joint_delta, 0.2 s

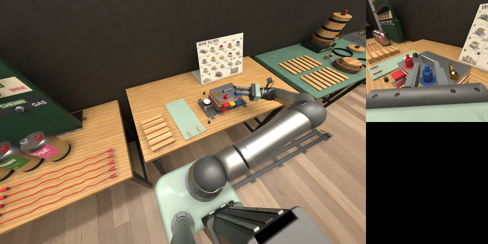R joints 91 68 38 69 38 92 56, 398 -442 144, 64 76 -10, 76 -65 0, 29. Torso joints 497. Base. Camera -3 121 676, 51 -23 -83, -41 -91 0

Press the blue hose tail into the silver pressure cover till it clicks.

R506503513500491496506500 B500500500
